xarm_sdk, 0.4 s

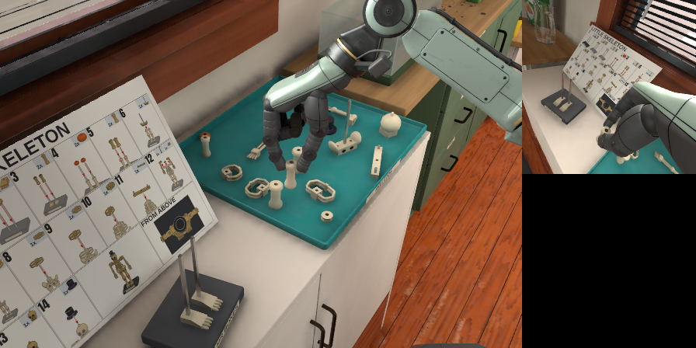R 448 125 194, -9 23 -97, 93 36 0, 5, tips 20 39 149, 22 71 150, 8 54 76, -13 51 67. Camera 165 718 694, 38 -68 -63, -87 -49 0
arm.set_servo_cartesian([447.8, 125.2, 194.4, -179.9, -14.6, 110.8])
arm.set_gripper_position(34)
arm.move_thumb(20.2, 38.8, 149.3)
arm.move_index(21.9, 71.2, 150.3)
arm.move_middle(8.0, 54.0, 75.5)
arm.move_ring(-13.4, 51.3, 67.3)

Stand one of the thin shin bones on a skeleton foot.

arm.set_servo_cartesian([477.9, 207.7, 222.6, -180.5, -14.5, 100.1])
arm.set_gripper_position(0)
arm.move_thumb(22.1, 49.9, 146.5)
arm.move_index(23.3, 61.0, 147.2)
arm.move_middle(8.0, 54.0, 75.4)
arm.move_ring(-13.3, 50.5, 67.7)
